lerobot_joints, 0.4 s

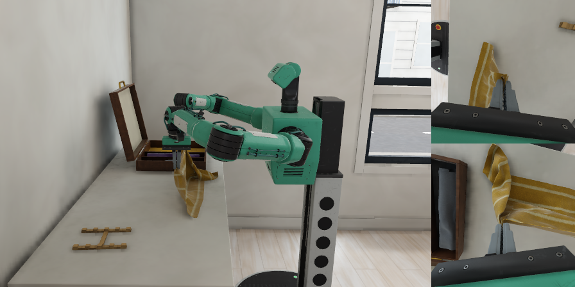R joints 99 44 -83 110 -79 100 -135, 532 -188 206, 0 1 -100, -37 93 1, 2. L joints 108 45 -95 110 104 -92 -21, 533 192 205, 1 -1 -100, 100 7 1, 3. Torso joints 579. Base. Camera 405 1667 686, -2 -97 -25, -100 1 2
{"right_j1.pos": 98.9, "right_j2.pos": 44.4, "right_j3.pos": -83.2, "right_j4.pos": 109.7, "right_j5.pos": -79.3, "right_j6.pos": 99.7, "right_j7.pos": -134.8, "right_grip.pos": 2, "left_j1.pos": 108.0, "left_j2.pos": 45.3, "left_j3.pos": -94.7, "left_j4.pos": 110.1, "left_j5.pos": 104.3, "left_j6.pos": -92.4, "left_j7.pos": -21.5, "left_grip.pos": 3, "t1.pos": 579.5, "forward.pos": 0.0, "left.pos": 0.0, "turn_left.pos": 0.0}

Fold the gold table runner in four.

{"right_j1.pos": 95.6, "right_j2.pos": 39.8, "right_j3.pos": -85.1, "right_j4.pos": 103.3, "right_j5.pos": -83.7, "right_j6.pos": 96.6, "right_j7.pos": -135.0, "right_grip.pos": 3, "left_j1.pos": 104.3, "left_j2.pos": 45.3, "left_j3.pos": -96.6, "left_j4.pos": 104.7, "left_j5.pos": 100.1, "left_j6.pos": -90.2, "left_j7.pos": -29.8, "left_grip.pos": 0, "t1.pos": 578.8, "forward.pos": 0.0, "left.pos": -0.2, "turn_left.pos": 0.0}
